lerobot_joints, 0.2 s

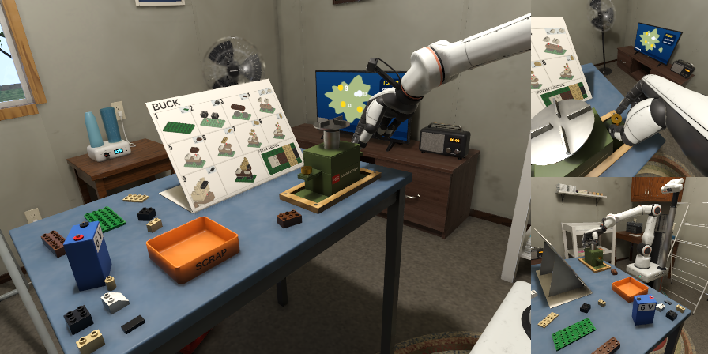R joints 16 -15 123 -12 29 42, 596 -111 97, 40 30 -86, 62 -79 1, 16, tips 21 40 176, 21 93 178, 9 62 105, -14 57 93, -30 55 84. Torso joints 251. Base. Camera 57 679 398, 71 -60 -37, -67 -74 -9
{"j1.pos": 15.8, "j2.pos": -14.9, "j3.pos": 123.2, "j4.pos": -12.0, "j5.pos": 28.9, "j6.pos": 42.3, "grip.pos": 12, "thumb_x.pos": 21.3, "thumb_y.pos": 40.1, "thumb_z.pos": 176.5, "index_x.pos": 21.4, "index_y.pos": 92.9, "index_z.pos": 178.4, "middle_x.pos": 9.3, "middle_y.pos": 62.2, "middle_z.pos": 104.9, "ring_x.pos": -13.6, "ring_y.pos": 56.9, "ring_z.pos": 93.2, "little_x.pos": -30.4, "little_y.pos": 55.4, "little_z.pos": 84.3, "t1.pos": 251.2, "forward.pos": 0.0, "left.pos": 0.0, "turn_left.pos": 0.0}

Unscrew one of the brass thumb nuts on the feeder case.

{"j1.pos": 16.2, "j2.pos": -14.8, "j3.pos": 123.0, "j4.pos": -10.0, "j5.pos": 28.8, "j6.pos": 39.7, "grip.pos": 6, "thumb_x.pos": 21.3, "thumb_y.pos": 45.0, "thumb_z.pos": 176.5, "index_x.pos": 22.4, "index_y.pos": 86.1, "index_z.pos": 178.4, "middle_x.pos": 9.2, "middle_y.pos": 62.3, "middle_z.pos": 105.2, "ring_x.pos": -13.7, "ring_y.pos": 56.9, "ring_z.pos": 93.2, "little_x.pos": -30.2, "little_y.pos": 55.5, "little_z.pos": 84.3, "t1.pos": 251.2, "forward.pos": 0.0, "left.pos": 0.0, "turn_left.pos": 0.0}
